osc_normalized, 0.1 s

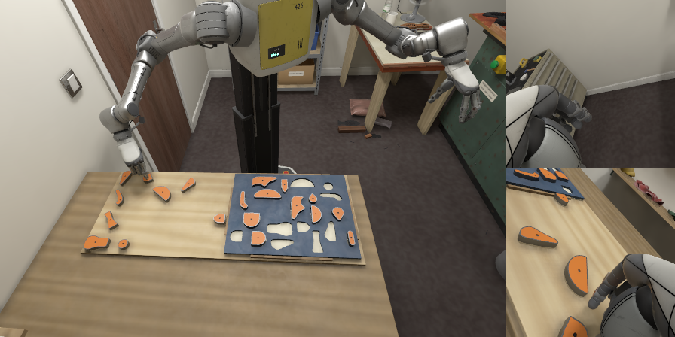R 53 -630 951, 0 0 -100, 100 -7 0, 32, tips 13 17 134, 16 84 136, 7 47 80, -11 43 71. L 582 340 1162, 0 0 -100, -100 0 0, 104, tips 9 10 133, 25 -112 135, 6 -113 135, -11 -113 131. Base. Camera 892 -568 1737, -58 30 -75, 51 86 -6

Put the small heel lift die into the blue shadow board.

[0.005, -0.001, -0.053, 0.000, 0.000, 0.000, 0.38, 0.000, 0.000, 0.000, 0.000, 0.000, 0.000, 0.000, 0.000, 0.000, 0.000, 0.000, 0.000, 0.000, 0.000, 0.000, 0.000, 0.000, 0.000, -1.00, 0.000, 0.000, 0.000, 0.000, 0.000, 0.000, 0.000, 0.000, 0.000, 0.000, 0.000, 0.000, 0.000, 0.000, 0.000]
